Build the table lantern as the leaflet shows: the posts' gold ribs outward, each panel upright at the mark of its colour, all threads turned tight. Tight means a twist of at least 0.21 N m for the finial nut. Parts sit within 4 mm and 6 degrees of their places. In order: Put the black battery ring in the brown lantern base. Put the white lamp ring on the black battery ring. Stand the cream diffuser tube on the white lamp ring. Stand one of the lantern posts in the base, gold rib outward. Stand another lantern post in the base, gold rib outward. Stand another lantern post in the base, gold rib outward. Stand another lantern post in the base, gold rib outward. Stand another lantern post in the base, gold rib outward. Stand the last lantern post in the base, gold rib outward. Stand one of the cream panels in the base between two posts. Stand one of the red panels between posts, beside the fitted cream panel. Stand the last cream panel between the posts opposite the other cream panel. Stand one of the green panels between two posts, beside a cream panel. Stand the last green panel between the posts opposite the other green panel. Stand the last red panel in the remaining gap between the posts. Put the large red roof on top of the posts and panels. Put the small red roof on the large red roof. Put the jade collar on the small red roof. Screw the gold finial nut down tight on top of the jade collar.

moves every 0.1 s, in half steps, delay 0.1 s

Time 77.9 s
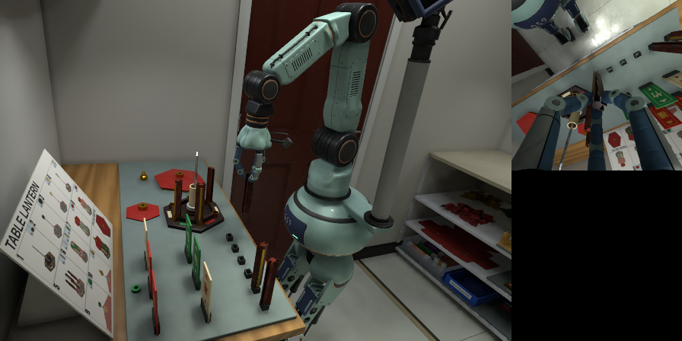C524 R508596464500600499439499421008t500487645i512506646m491505646e571488505

R420468572
R420468572
R420470572
R418470573
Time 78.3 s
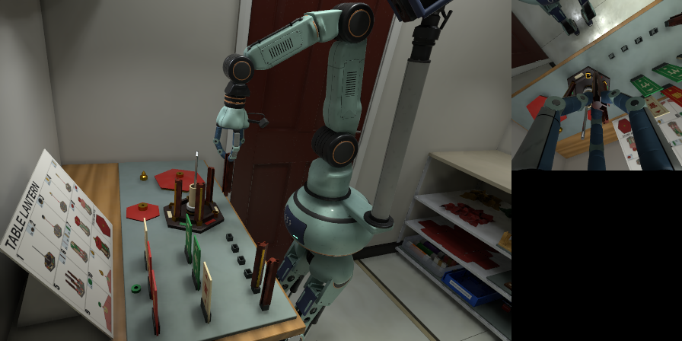C524 R491589480501600499439500421008t500487645i512506646m491505646e566488504

R420472572
R420482572
R420498572
R427528565
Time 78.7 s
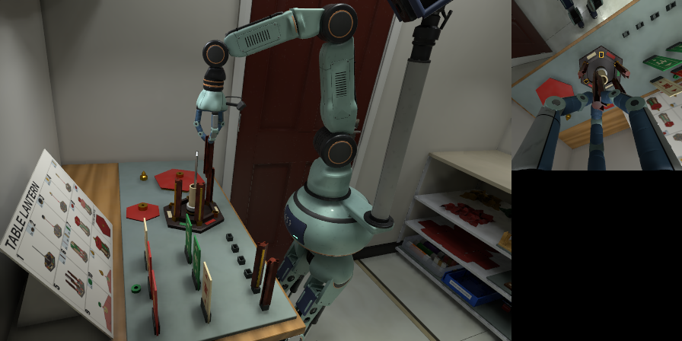C524 R474583496501600499439500421008t500487645i512506646m491505646e555491504

R445566548
R465584531
R483584515
R493572504502500503500
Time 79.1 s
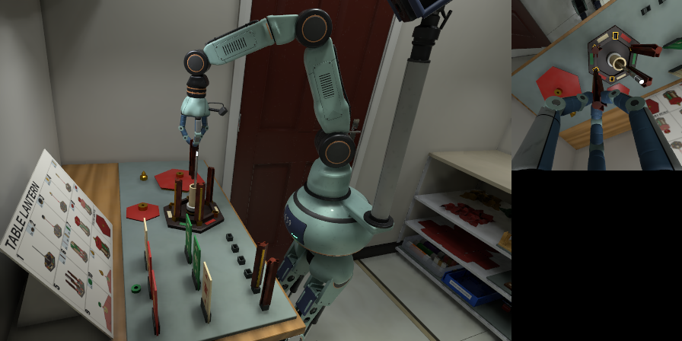C524 R462594507501600499439500421008t500487645i512506646m491505646e540496506

R500552500
R502532499
R500520500
R500512500
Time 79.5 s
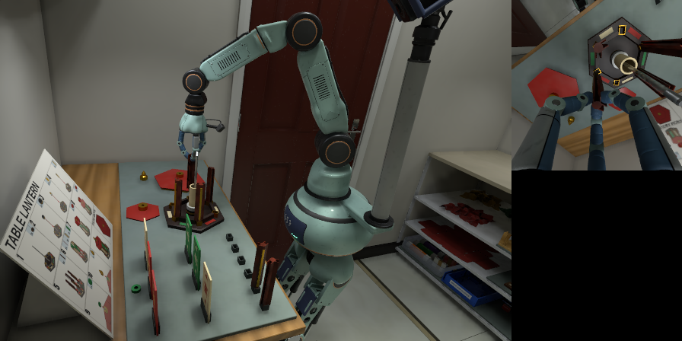C524 R461606508500600500439500421008t500487645i512506646m491505646e535498506

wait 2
R500500500
hold
R500502500m523489484
R499506498
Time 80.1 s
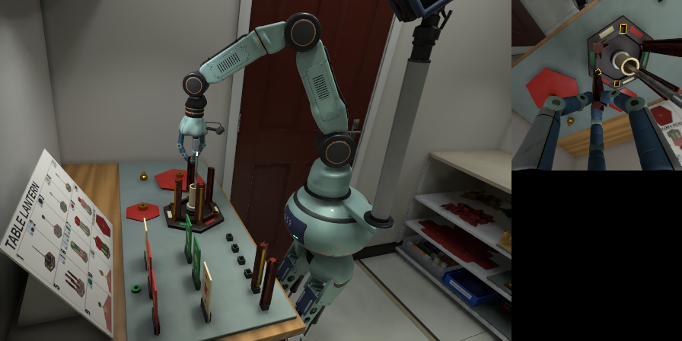C524 R461608508500600500439500421008t500487645i512506646m491505646e534499506

R499510498497500499500
R499512498
R500512500497498499500
R500510500
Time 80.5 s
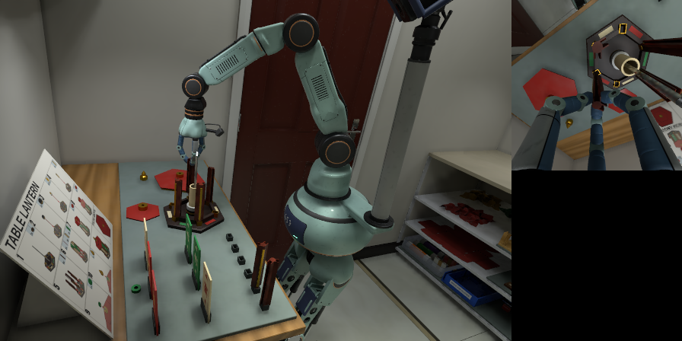C524 R461610507500600499439499421008t500487645i512506646m491505646e533499506

R500510500
R500512500
R500512500
R500510500
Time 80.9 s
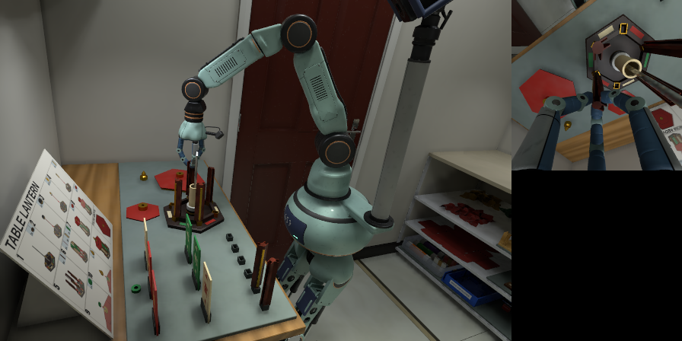C524 R461612507500600498439499421008t500487645i512506646m491505646e532500506

R500510500
R499510498
R499510498
R500508500
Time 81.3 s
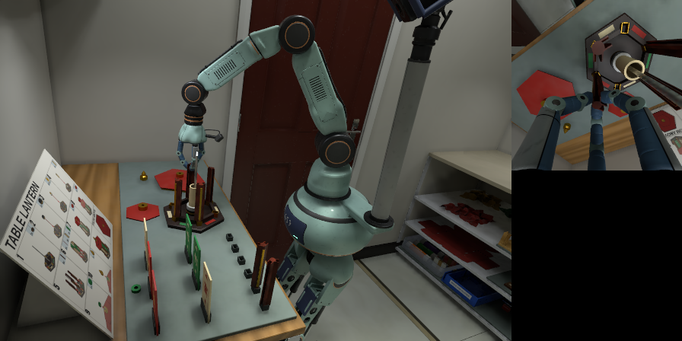C524 R461615507500600498439499421008t500487645i512506646m491505646e531501506

R500500500
hold
Ri476489484
hold
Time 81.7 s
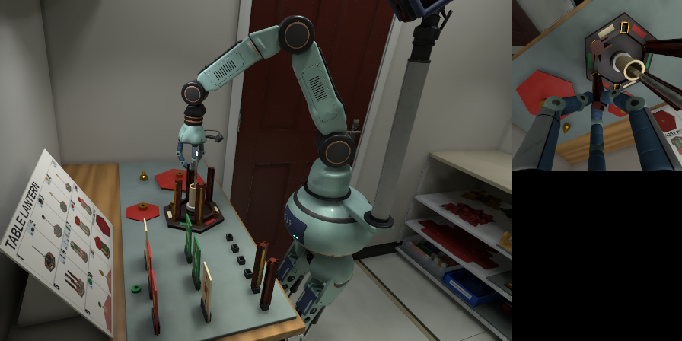C524 R460615507500600498439498421008t500488645i511506646m491505646e530501506

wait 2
Rt500511494i483492490m517492490
Rt500503499i495497498m505498498
Rt500499500i501501500m499501500
R501498502t500497500i503502500m497502500
R501482502t500495500i504503500m495503500
R502460499t500491501i506504500m491505500
R513436494500498500500t500494501m493504500
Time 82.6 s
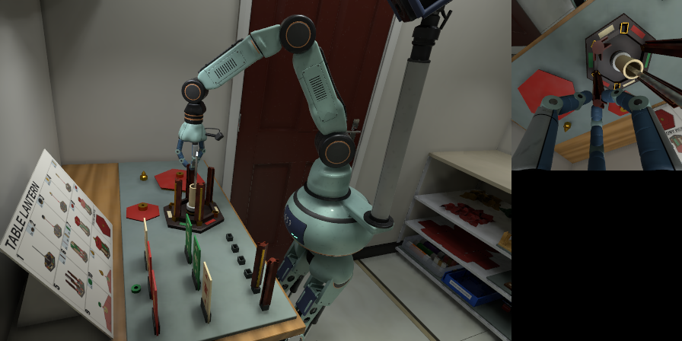C524 R461612507500600498439498421018t500483646i515509646m486508646e531500506

R531428485500494500500
R561450473500486500500
R585482463500480500500
R592498454502476499500
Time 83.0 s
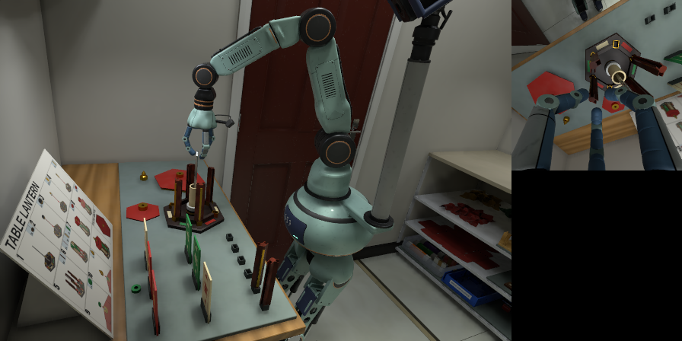C524 R470600503500600498445498416029t500478646i520511646m480511646e544494505

R592504447501476497500
R583504436499474498500
R574504425499472498500
R563504413499472498500
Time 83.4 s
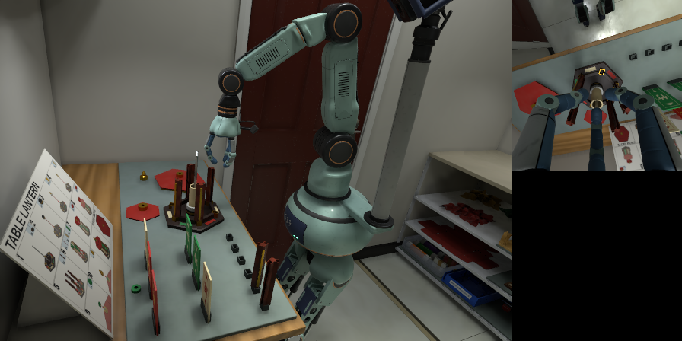C524 R490601490500600499463499407029t500478646i520511646m480511646e560490503

R552504406499472498500
R543506400499472498500
R538506398499472498500
R535504398499472498500
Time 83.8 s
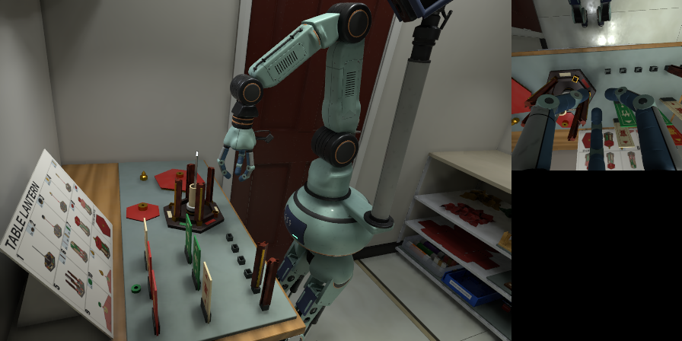C524 R501602470500600500483500401029t500478646i520511646m480511646e565489502

R533504399499474498500
R534506396497474499500
R534506396497472499500
R534504396499472498500
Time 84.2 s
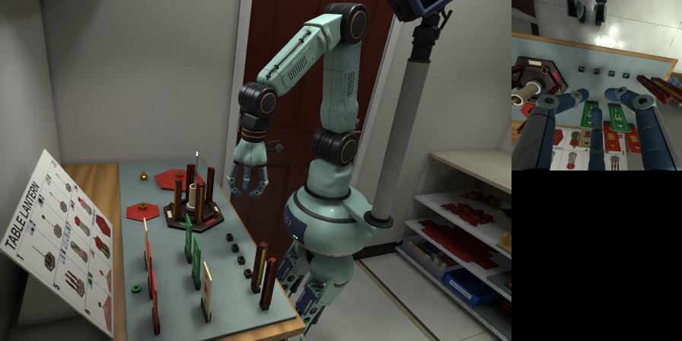C524 R509603447500600500504500400029t500478646i520511646m480511646e561490497

R536504395499472498500
R534506396497472499500
R533506399497474499500
R529508411500476500500
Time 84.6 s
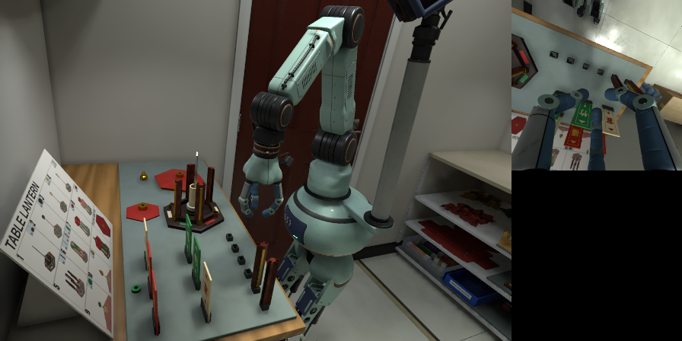C524 R517603425500600501525501403029t500478646i520511646m480511646e557492487

R524510426500480500500
R515516453497488499500
R508522476497494499500
R503522489
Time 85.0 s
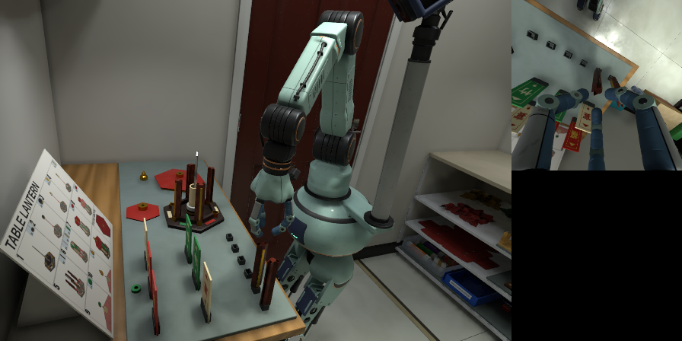C524 R521606412500600501537501407029t500478646i520511646m480511646e555496477

R500516496
R500508500
hold
hold
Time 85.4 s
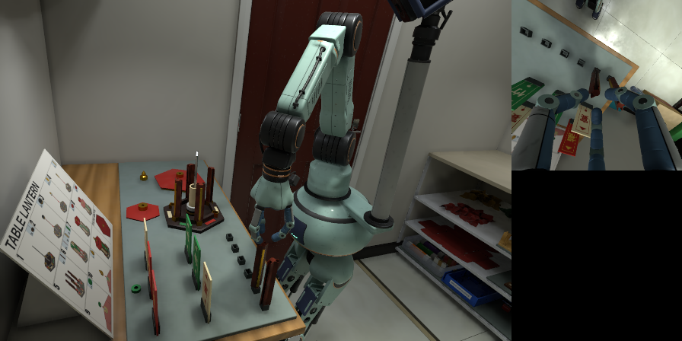C524 R521609411500600500537500407029t500478646i520511646m480511646e554497475

hold
R500516500
R498532501
R497536499
R499530498
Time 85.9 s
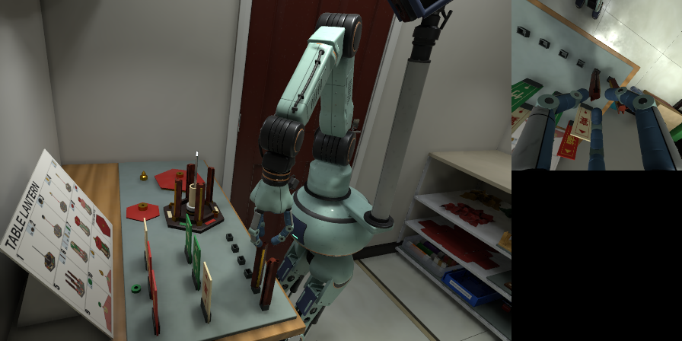C524 R521612411500600500537500407029t500478646i520511646m480511646e553498473

R500520500
R501516502
hold
hold
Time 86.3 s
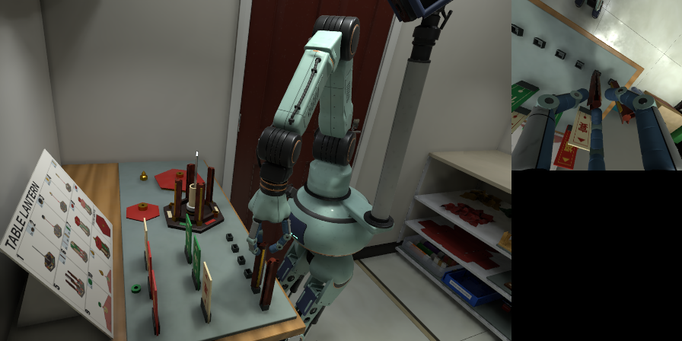C524 R521618411500600500537500407029t500478646i520511646m480511646e552500471

hold
Rt500505500i496498500m504498500
hold
Rt500505500i496498500m504498500
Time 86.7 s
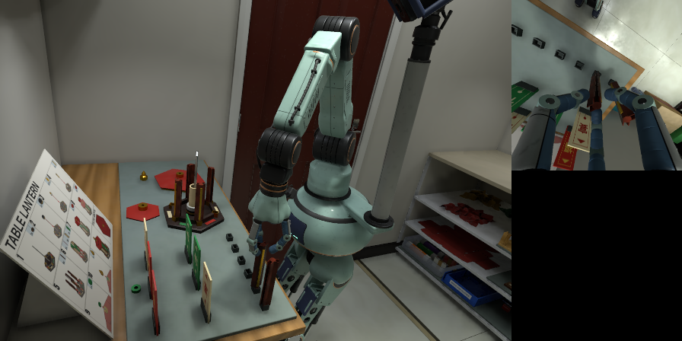C524 R521618411500600500537500407025t500480646i518510646m482510647e552500471

Rt500505500i496498500m504498500
Rt500505500i496498500m504498500
Rt500505500i496498500m504497500
Rt500505500i496497500m504497500
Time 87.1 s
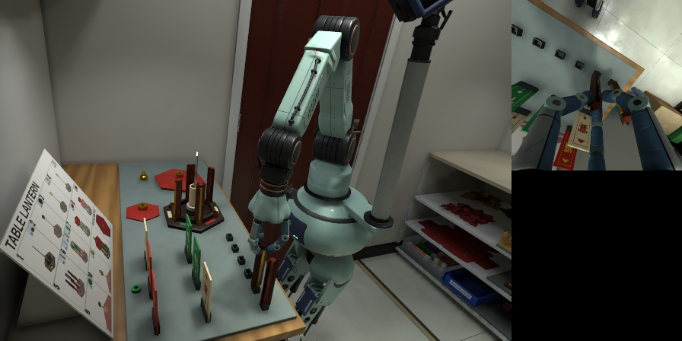C524 R521618411500600500537500407014t500486647i514508647m486508647e552500471

Rt500503498i496497497m505497497
Rt500510494i487492492m514492492
Rt500517489i479488485m521487485
R500490500t500519489i478487485m522487484
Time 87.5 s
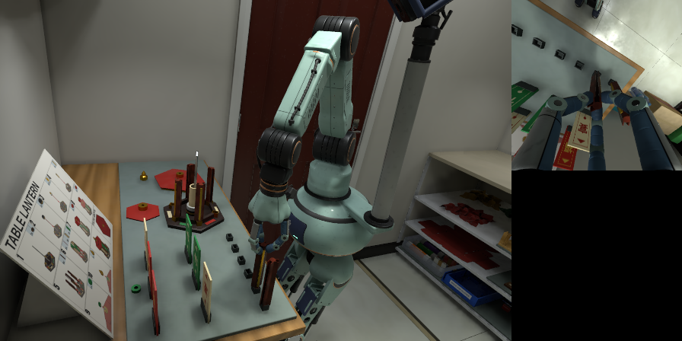C524 R521618411500600500537500407010t500488646i512507646m489507646e552500471

R500472500t500518490i479487486m521487485
R492452510500506500500t500517490i480487486
R478436525500518500500
R463434542500532500500
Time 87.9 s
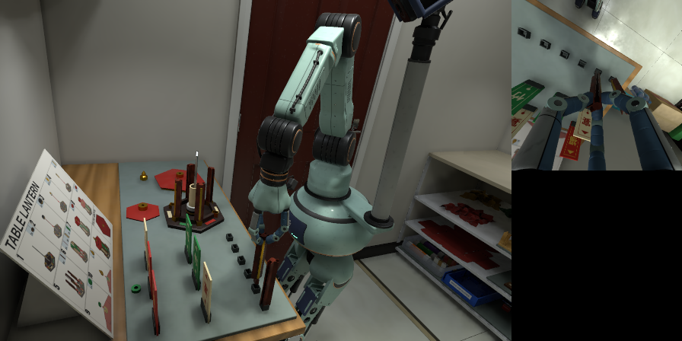C524 R520610412500600500534500406008t500489646i511507645m489507645e553498474

R449444558500542500500
R439450569500550500500
R438452570502552499500
R438450570502552499500
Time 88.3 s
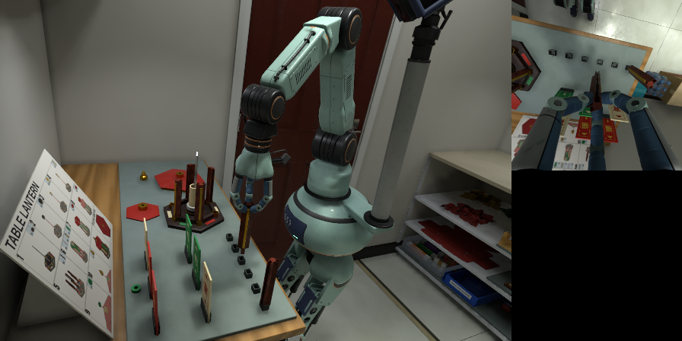C524 R508598426500600499501499400008t500489646i511507645m489507645e555494485

R439452569500550500500
R439452569500550500500i481487486m520486485
R438450570503552501500
R439450572503552501500
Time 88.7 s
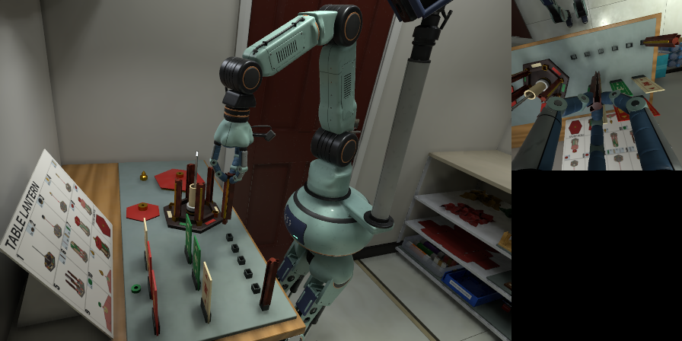C524 R495587441500600499463499407008t500489646i511507645m489507645e556492493

R439452569501552502500
R439452569501552502500
R438452570502550499500
R438458570502552499500
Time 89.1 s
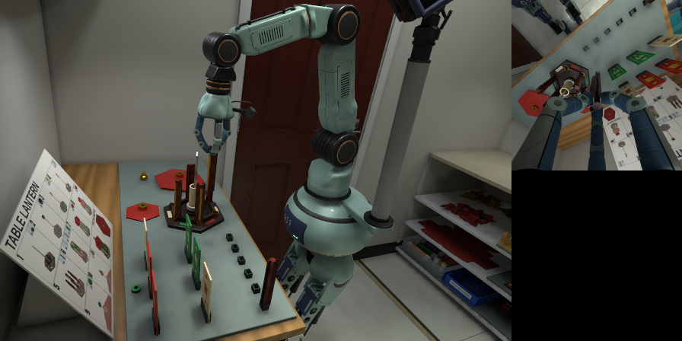C524 R481576456500600499429499429008t500488646i511507645m489507645e556491497

R432464573503554501500
R434478575503556501500
R431492579501558502500
R433510577501556502500i482486487m519486486
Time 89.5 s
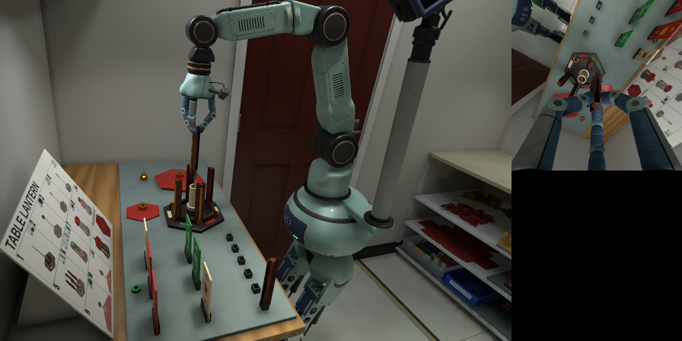C524 R467569473500600500406500465008t500488646i511507645m489507645e550493498

R437530573500552500500
R445554563500546500500
R454576550501538502500
R467590535501526502500
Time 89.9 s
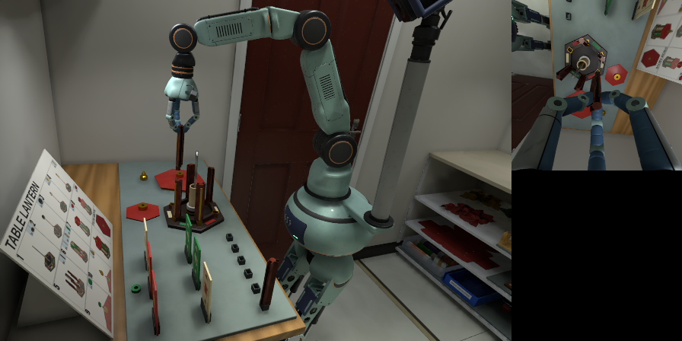C524 R453578488501600499400501502008t500488646i511506645m489507645e539497500

R482596521501516502500
R490594511501510502500
R495580503
R500562500
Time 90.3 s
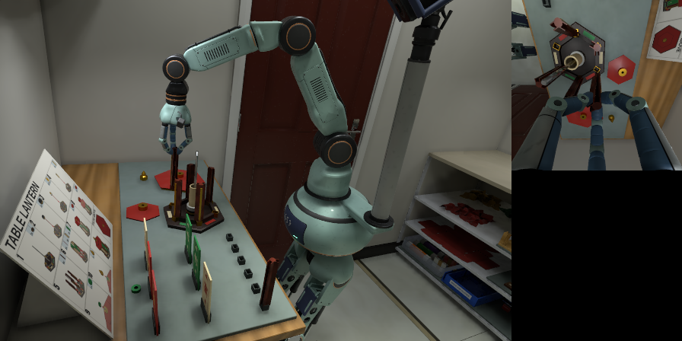C524 R449598492501600500401501514008t500488646i511506645m489507645e530502501

R502542499
R502528499
R500518500m518485486
R500510500
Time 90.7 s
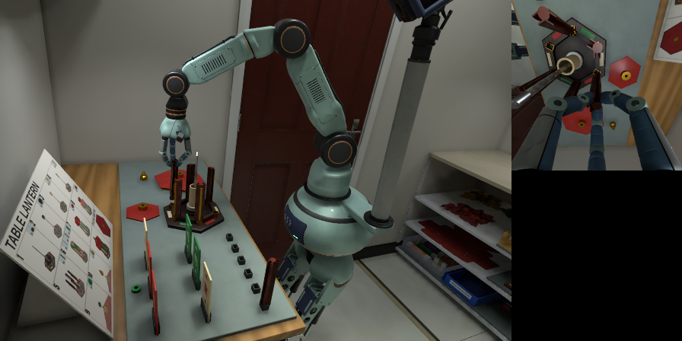C524 R449607492500600500401500514008t500488646i511506645m489507645e526504500

hold
hold
hold
R500504500
R500508500501500497500
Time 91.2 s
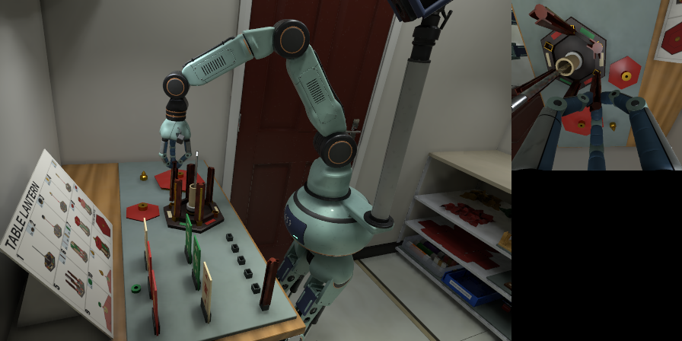C524 R449608492500600500401500514008t500488646i511506645m489506645e526504500

R500510500
R497512499501500497500t500518489i483486488
R498512501501500497500
R500510500
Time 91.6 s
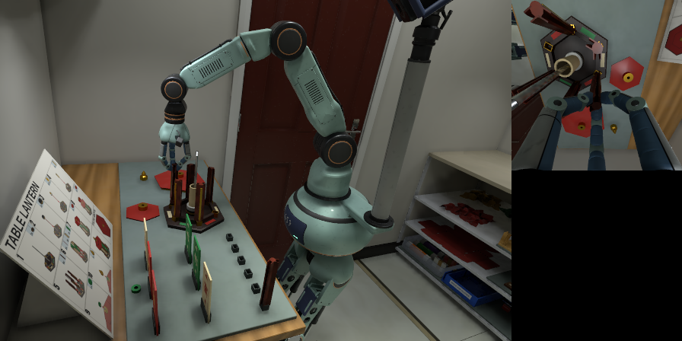C524 R449611492502600500401502514008t500488646i511506645m489506645e524505500

R500510500
R500510500
R500510500
R500512500
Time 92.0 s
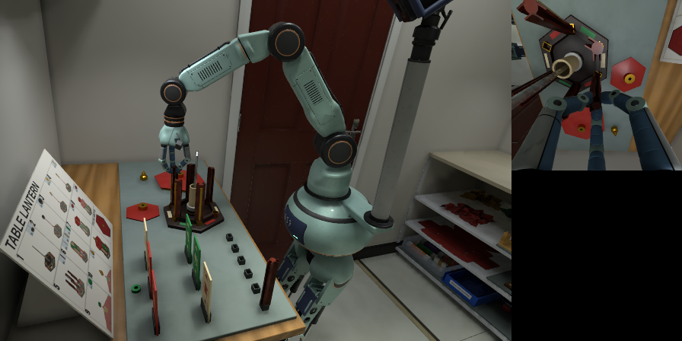C524 R449613492502600500401502514008t500488646i511506645m489506645e523506500

R500512500
R500510500
R500510500
R500500500
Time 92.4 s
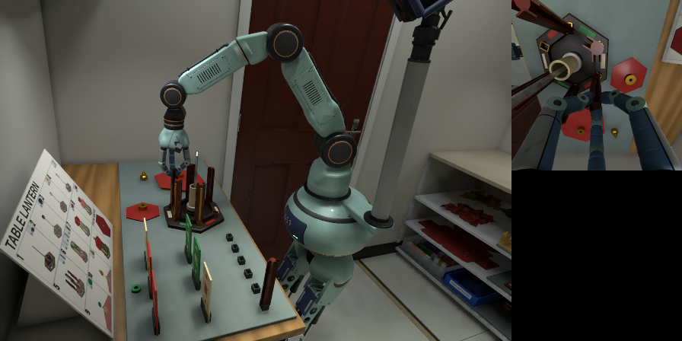C524 R449615492502600500401502514008t500488646i511506645m489506645e522507500

hold
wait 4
Ri484487489m517487488
R500500500500498500500t500509496i492493496m508493495
Rt500499500i500500501m499500500
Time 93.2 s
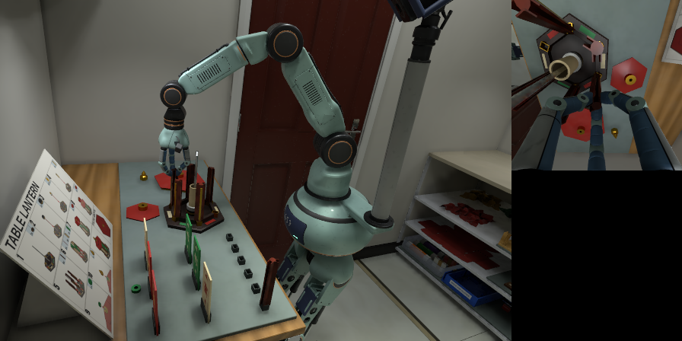C524 R449615492502600500401502514008t500488646i511506645m489506645e522507500

Rt500498500i502501500m498501500
R500498500t500496500i503502500m497502500
R500482500t500493500i507504500m494504500
R502464496t500492500i507504500m493504500
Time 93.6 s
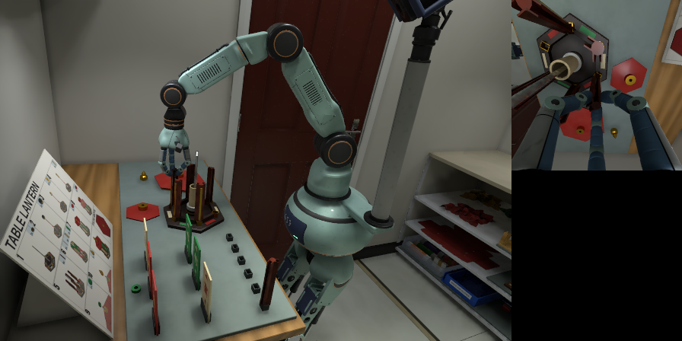C524 R449615492502600500401502513014t500485646i513507646m487507646e522507500

R510456475500494500500t500495501m495503501
R519456451500488500500i502501501
R529474425500482500500
R537494408500478500500
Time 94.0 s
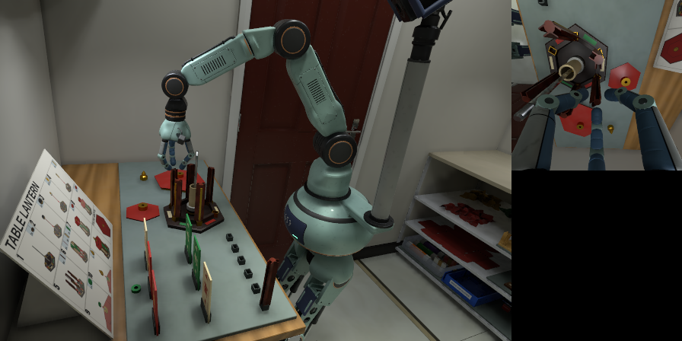C524 R451606487502600500400502508029t500477647i519511646m481511646e527504498

R544504404500476500500
R547504409499474498500
R555504414499474498500
R561504417498476501500
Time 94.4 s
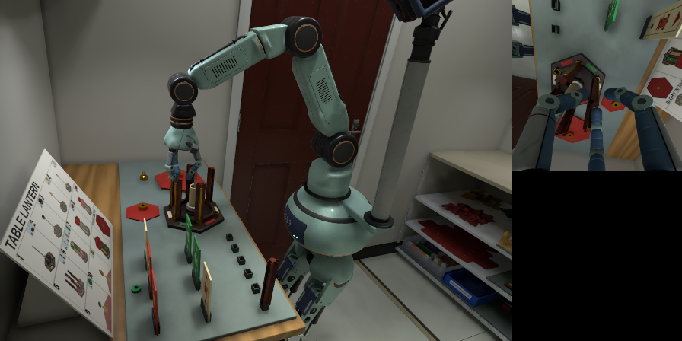C524 R461605466502600501401502490029t500478647i519511647m480511647e532502491

R565504419498476501500
R570504423499474498500
R571504425499474498500
R572504427497474499500
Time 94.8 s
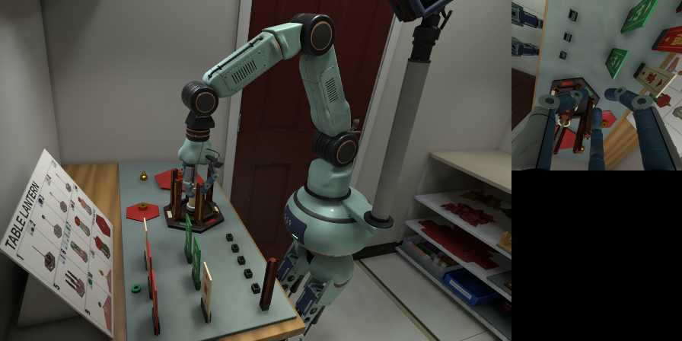C524 R475606448501600502404502471029t500478647i519511647m480511647e539499486

R575504427497474499500
R573504428499474498500
R575504427499474498500
R575504427499476498500
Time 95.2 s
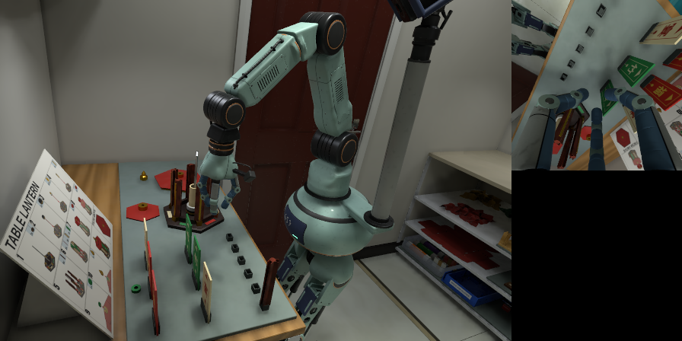C524 R492607432501600501412501452029t500478647i519511647m480511647e545498481

R576504426497474499500
R575504427497474499500
R573504428499476498500
R572504427499476498500
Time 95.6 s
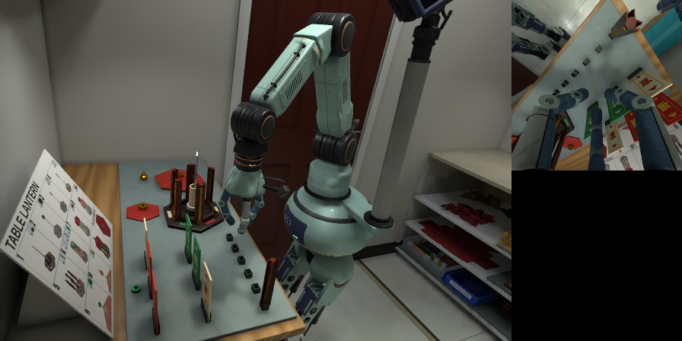C524 R508608416500600501423501436029t500478647i519511647m480511647e550498476

R562502437497478499500
R549502450498482501500
R537502465500488500500
R525502475499492498500
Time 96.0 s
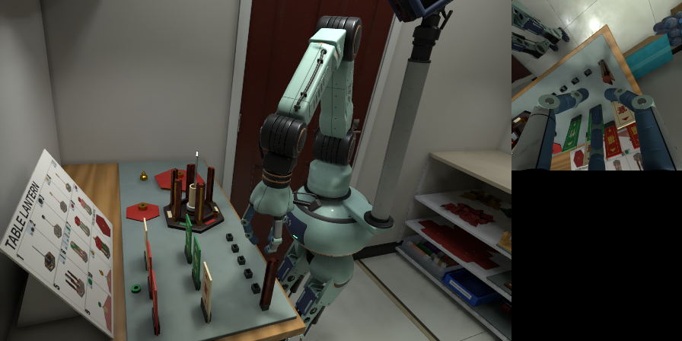C524 R522609402500600501435500424029t500478647i519511647m480511647e553500469

R515502483499494498500
R511500491499496498500
R507500496
hold
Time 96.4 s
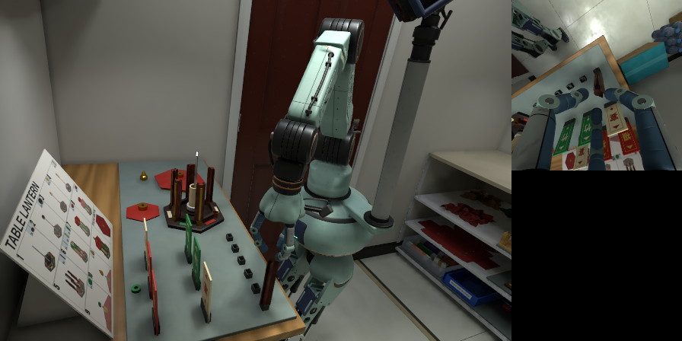C524 R527609398500600501439501421029t500478647i519511647m480511647e554501467

hold
hold
R498516501
R497532499
R497534499
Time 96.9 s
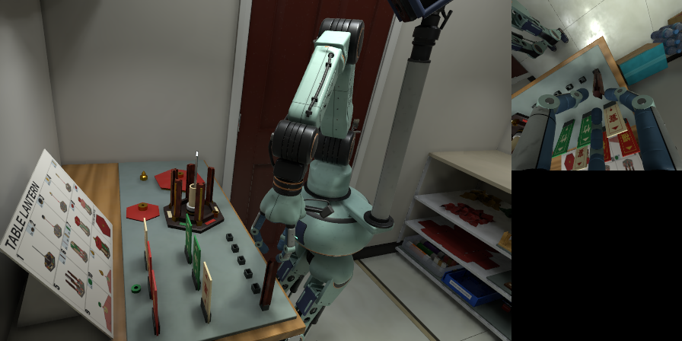C524 R527610398501600500439501421029t500478647i519511647m480511647e554501466

R498530501
R500522500
R500514500
R500508500
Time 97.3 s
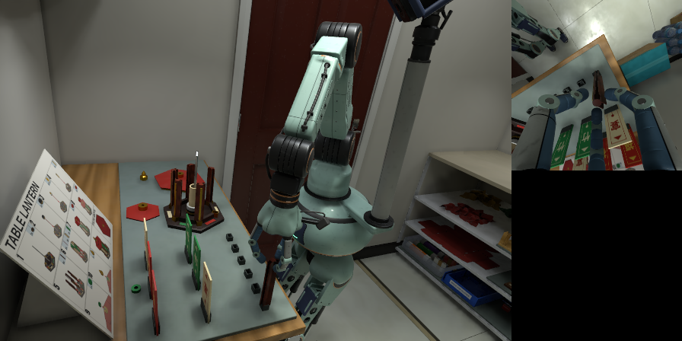C524 R526617398501600500439501421029t500478647i519511647m480511647e552503463

hold
hold
Rt500506500i495497500m504498500
hold
Rt500506500i495497500m504497500
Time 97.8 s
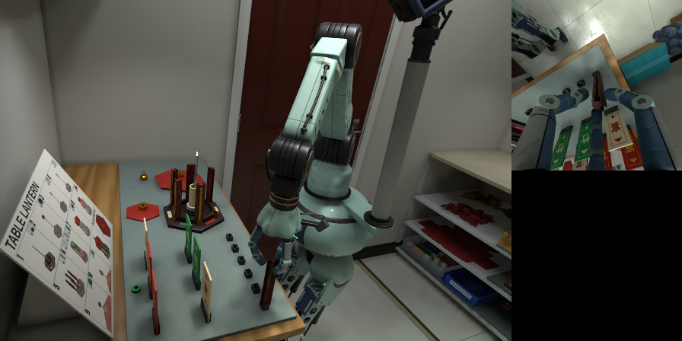C524 R526618398501600500439501421027t500479647i518511647m481511647e552504463

Rt500506499i495497499m504497500
Rt500506500i495497500m504497500
Rt500506500i495497500m505498500
Rt500500499i500500499m505498500
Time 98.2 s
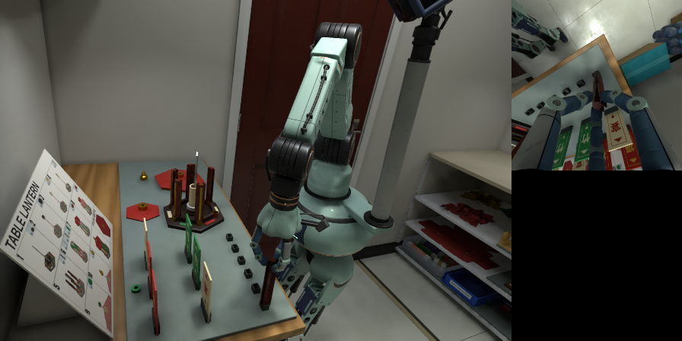C524 R526618398501600500439501421013t500486647i513508647m486508647e552504463

Rt500505497i494496496m505497497
Rt500512494i485490491m513492492
Rt500519490i476486485m520488486
R500496500t500520488i475485482m522487484
R500478500t500519489
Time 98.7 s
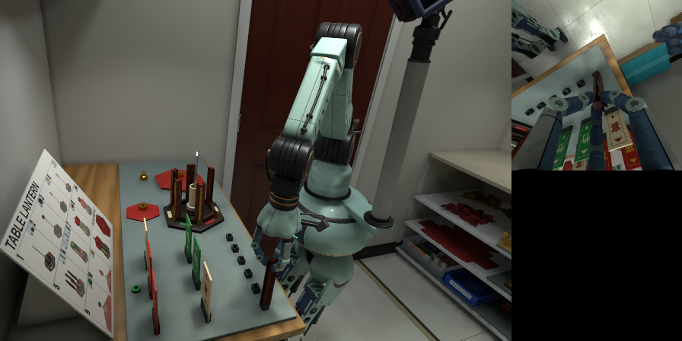C524 R526618398501600500439501421009t500489646i511507647m489506646e552504463

R497460507501504502500
R487454532501520502500m522488485
R473460559500540500500
R462476585499558498500
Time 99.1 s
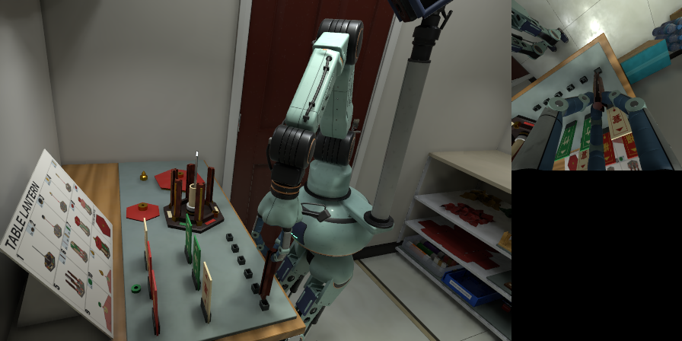C524 R525611401500600501434500425008t500489646i511507646m489506646e554501468

R457492598500564500500
R454500604502568499500
R455500601502568499500
R455500601501570502500i477484483
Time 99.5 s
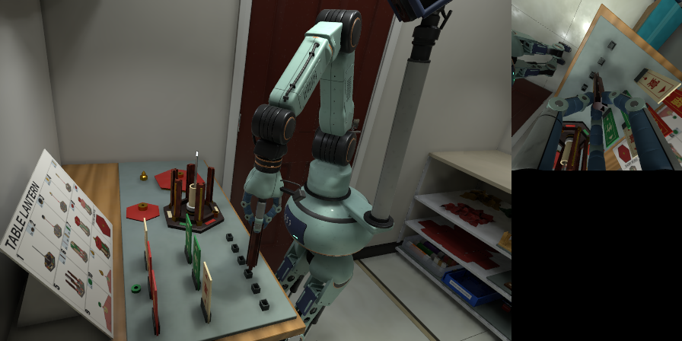C524 R516608421501600500407501464008t500489646i511507646m489506646e554495481

R453500602501570502500
R453500602502568499500
R455500601502568499500
R455500601503570501500
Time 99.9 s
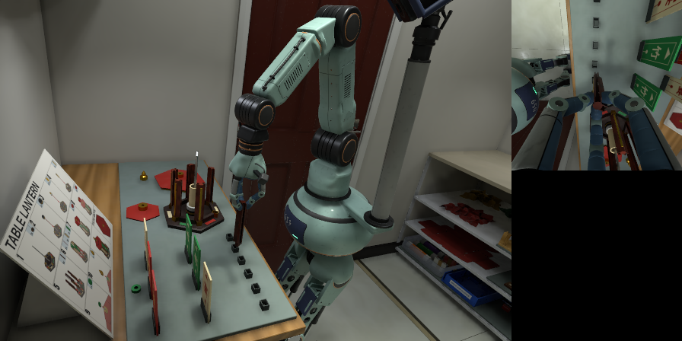C524 R506608444501600499401501516008t500489646i511507646m489506646e556492491

R454500604503570501500
R453500605503570501500
R454500600503566501500
R457500590501560502500
